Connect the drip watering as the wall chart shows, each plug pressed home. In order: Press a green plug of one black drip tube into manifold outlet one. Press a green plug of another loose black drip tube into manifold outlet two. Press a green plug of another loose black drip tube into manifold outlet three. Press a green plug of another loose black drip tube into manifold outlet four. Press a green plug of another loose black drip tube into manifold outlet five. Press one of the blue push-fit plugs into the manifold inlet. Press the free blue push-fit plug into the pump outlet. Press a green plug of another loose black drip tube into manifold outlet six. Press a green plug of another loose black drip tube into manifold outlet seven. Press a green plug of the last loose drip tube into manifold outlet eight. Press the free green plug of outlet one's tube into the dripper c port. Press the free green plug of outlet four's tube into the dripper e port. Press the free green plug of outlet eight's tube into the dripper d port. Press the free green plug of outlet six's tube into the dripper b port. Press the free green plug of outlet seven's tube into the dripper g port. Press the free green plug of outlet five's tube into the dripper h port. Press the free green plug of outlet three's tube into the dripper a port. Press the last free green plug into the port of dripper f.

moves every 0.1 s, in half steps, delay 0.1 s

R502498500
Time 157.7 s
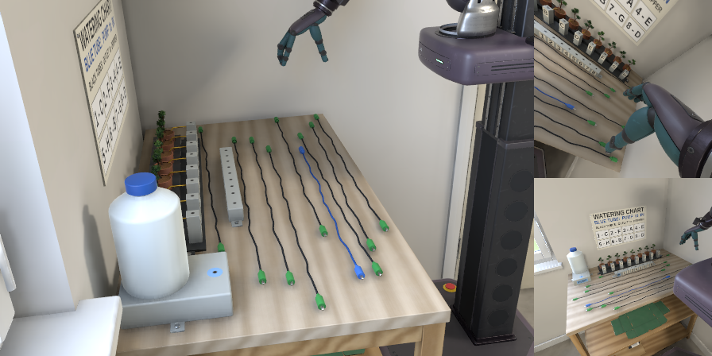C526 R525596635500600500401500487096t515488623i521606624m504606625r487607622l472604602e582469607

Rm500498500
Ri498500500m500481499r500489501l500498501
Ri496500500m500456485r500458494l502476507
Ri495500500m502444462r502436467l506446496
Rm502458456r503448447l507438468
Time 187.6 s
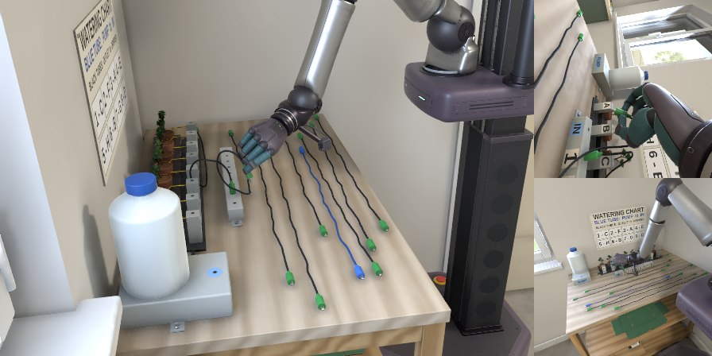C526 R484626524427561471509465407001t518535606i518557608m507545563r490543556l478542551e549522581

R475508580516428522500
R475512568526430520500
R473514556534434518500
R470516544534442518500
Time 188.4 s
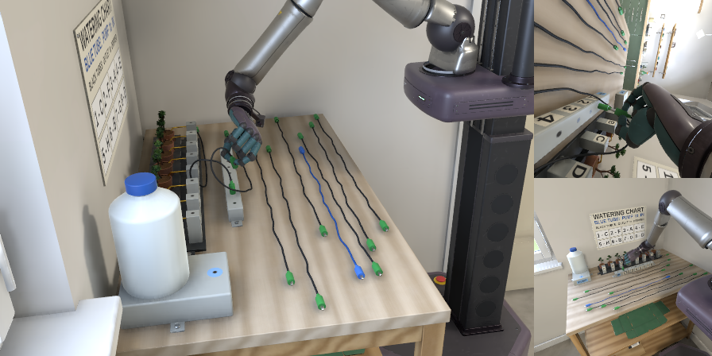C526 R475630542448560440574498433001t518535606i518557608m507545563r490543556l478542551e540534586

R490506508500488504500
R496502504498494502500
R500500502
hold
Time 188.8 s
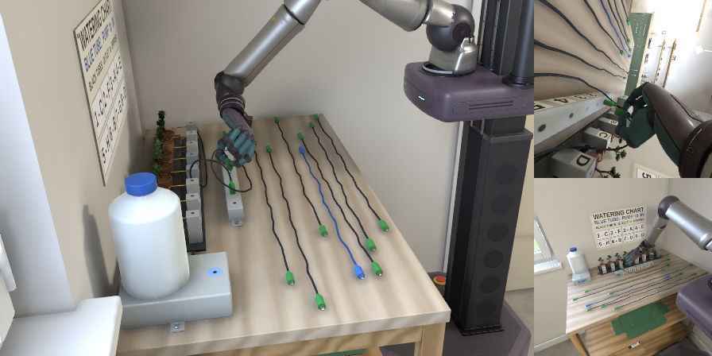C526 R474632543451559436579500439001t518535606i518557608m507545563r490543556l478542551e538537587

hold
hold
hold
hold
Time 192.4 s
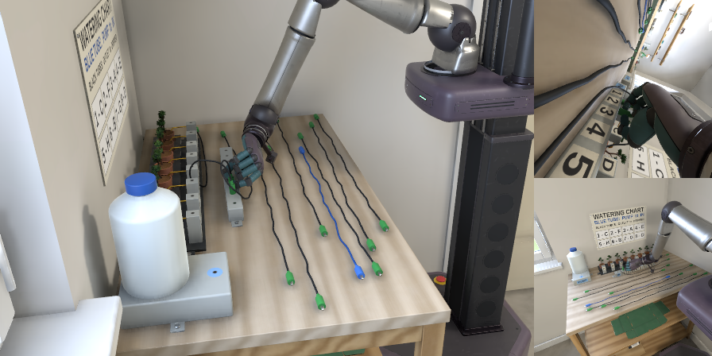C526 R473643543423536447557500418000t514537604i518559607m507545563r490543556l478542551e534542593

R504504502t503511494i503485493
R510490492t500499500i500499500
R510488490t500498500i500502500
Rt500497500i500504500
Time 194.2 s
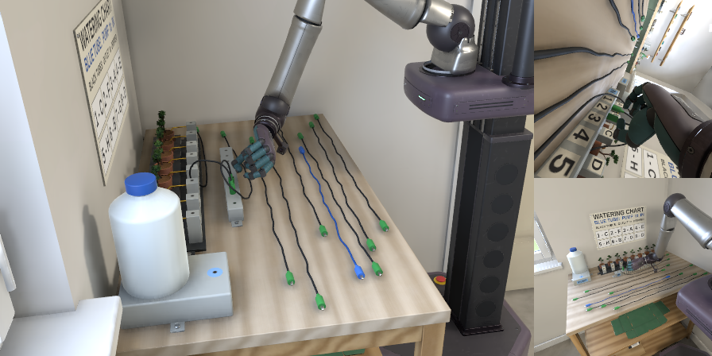C526 R480639546423537448556501417011t518528607i517566608m507543574r490540566l479539560e537535594

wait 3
R508480496498506496500
R514460488498514490500
R520450476496530480500
R522456466494548468500
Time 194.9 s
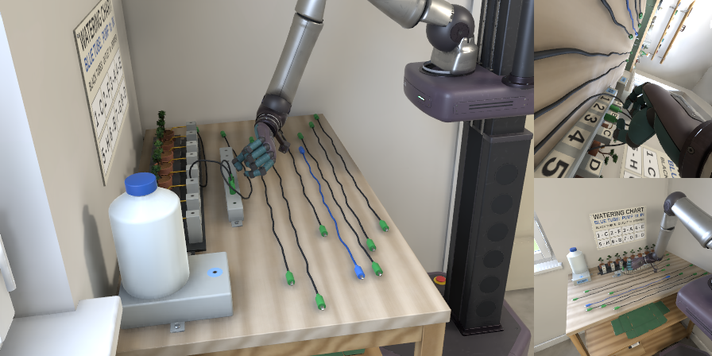C526 R482635545422539452552499415011t518528607i517566608m507543574r490540566l479539560e541529593

R522466456488560462500
R522474452486564458500
R523480448482564458500
R523484444478564460500
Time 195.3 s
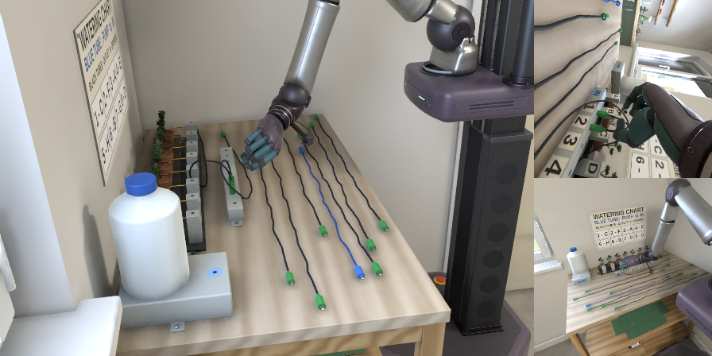C526 R485630538420555477517484403011t518528607i517566608m507543574r490540566l479539560e548520588

R525488440474564462500
R525492436472564464500
R525494430468564464500
R525496424466562464500
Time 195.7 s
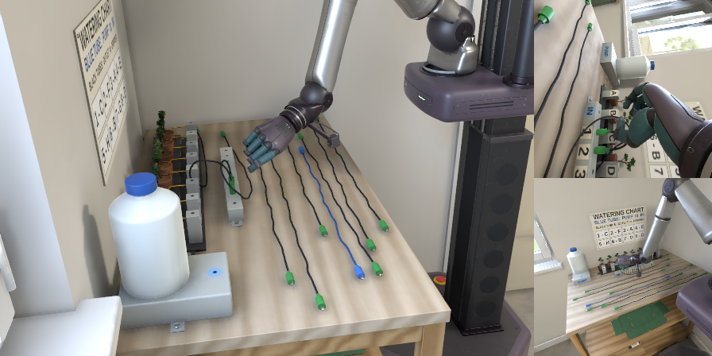C526 R489629527430571496474469408011t518528607i517566608m507543574r490540566l479539560e554517578

R527498418464562464500
R531504410464560462500
R535508400462556458500
R537514392462552454500
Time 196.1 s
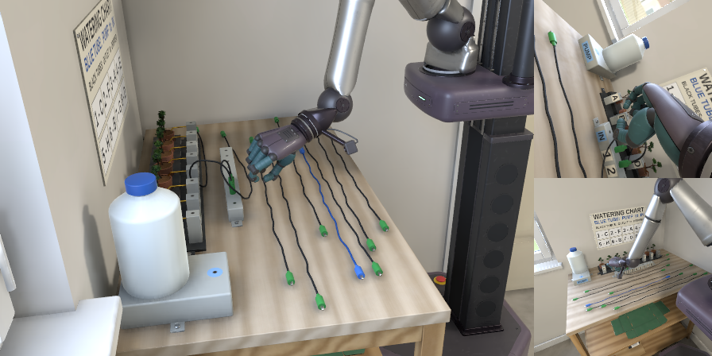C526 R494630512447585501436462433011t518528607i517566608m507543574r490540566l479539560e559518567

R537520388459546450500
R537524386459540446500
R537530386457536444500
R537534388455532444500
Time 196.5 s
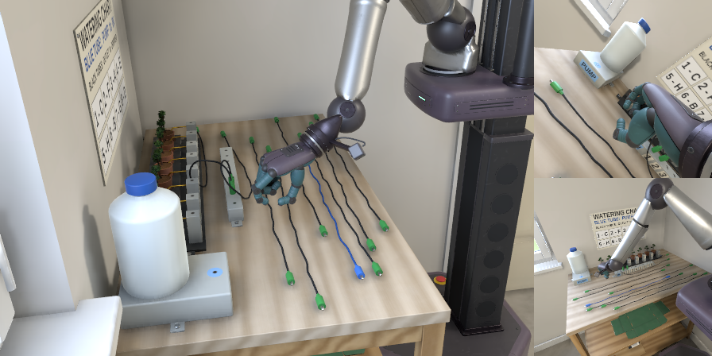C526 R501634491475596490411472463011t518528607i517566608m507543574r490540566l479539560e560524559

R535540398457528448500
R531542410462524454500
R523540430472518468500
R517534450482512480500
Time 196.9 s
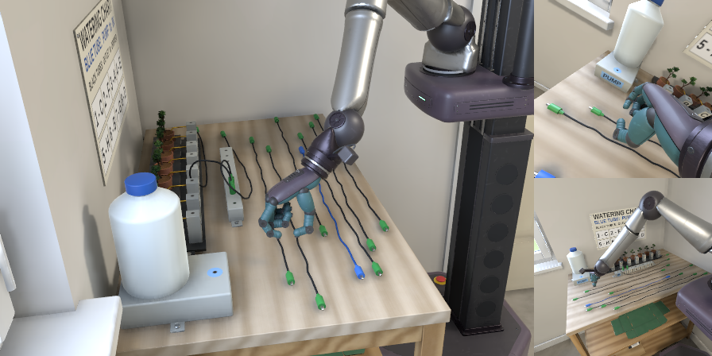C526 R508641472500595468402495483011t518528607i517566608m507543574r490540566l479539560e556534555

R512522472490506490500
hold
hold
hold
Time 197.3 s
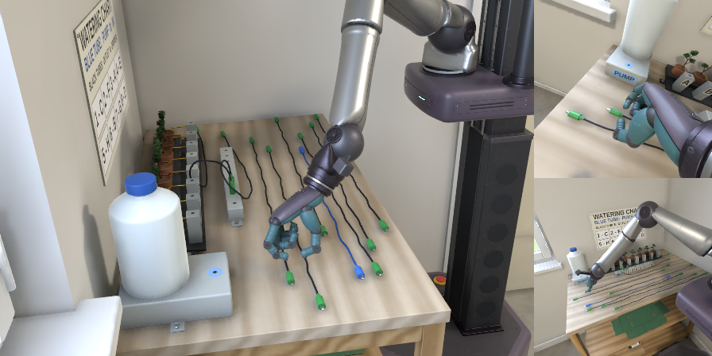C526 R510645466505592462401500487011t518528607i517566608m507543574r490540566l479539560e555538553

hold
hold
hold
R500496504
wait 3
R496510494500502500500
R488524486500506500500
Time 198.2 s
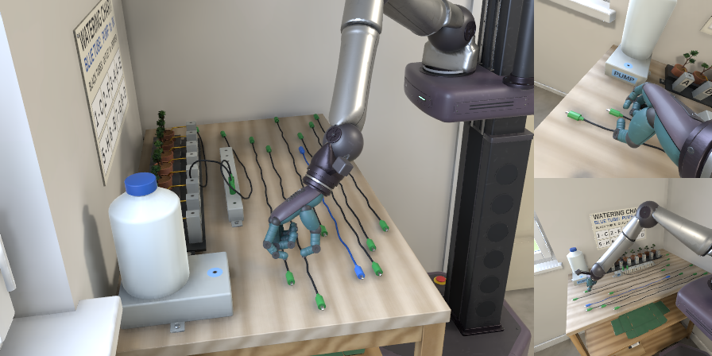C526 R509645466505592462401500487011t518528607i517566608m507543574r490540566l479539560e555538553

R486536482500506500500
R488540486500506502500t500505500i501495500
R494536492
R498530498i501495500
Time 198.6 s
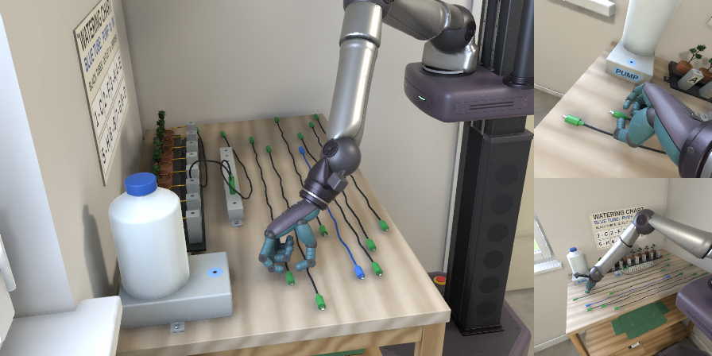C526 R507652463503592462400500491006t518532607i518562608m507543574r490540566l479539560e554546550

R502520502i501495500
R502512502i500495500
Rt500498499i500499499
Rt501509495i502490494m500500498r500500499l500500499
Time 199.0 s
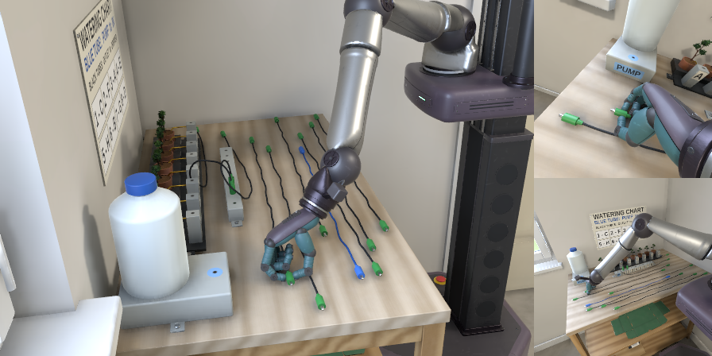C526 R506655463503592462400499491003t518532606i518558608m507543574r490540566l479539560e554548549

Rt502519489i504481488m500500497r500500497l500500497
Rt503526484i505476483m500500497
Rm500500497r500500497l501500497
Rt503525484m500500497r500500497l501501497
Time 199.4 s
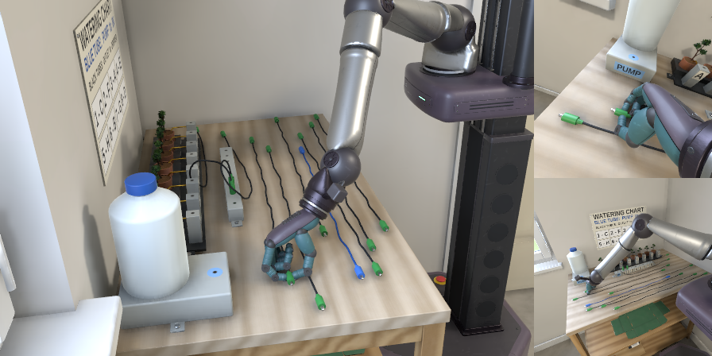C526 R506655463503592462400500491000t518535605i519556607m507543571r491540563l479539557e554548549

Ri505477483m500500497
Rt503525483m500500497r500500497l500500498
Ri505476482m500500497r499500497l500500498
R502498504t503524484i505477483m500500497l500500498
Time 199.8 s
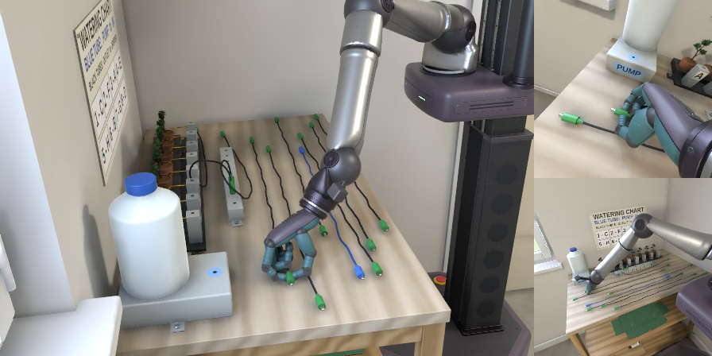C526 R506655463503592462400499491000t518535606i519557607m507544567r491540559l479540554e554548549

R502484506t503522486i505478485m500500497r500501498l500501498
R498464514t502520487i504479486m500500497r500501498
R490438538506492502500t502518489i504481488m500501498l500501498
R485424564512482510500t501514492i503485491m500501498r500501498
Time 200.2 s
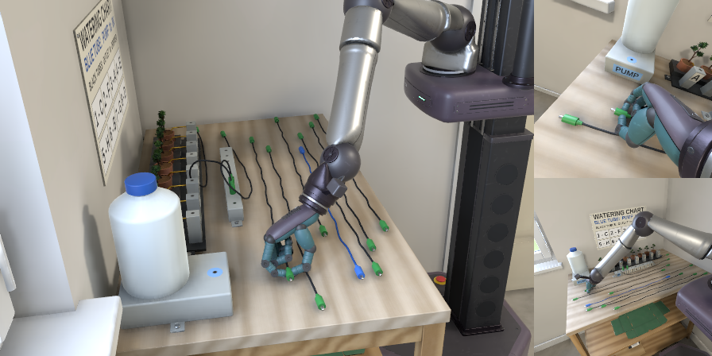C526 R506650465503593463401499490000t518535606i519557608m507544564r490541557l479541552e554543551

R481424580522474526500t501513493i502486492l500501499
R483436584528468542500m500501499r500502499
R485450580533468554500t502513493i502487492r499502500
R485460576531468560500t502514492i500486492
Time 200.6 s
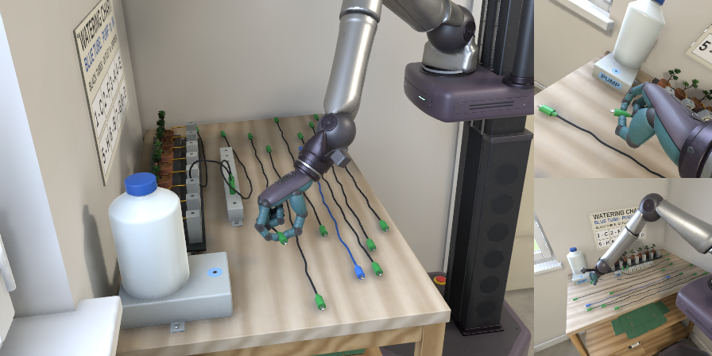C526 R502639480488597477406482471001t517534606i521557608m507545562r490542556l478542551e557529557

R485464578531464560500
R483466582531460558500t503516491i503485491e498470530
R481468588531456554500
R479472592529452552500t503517490i503484490
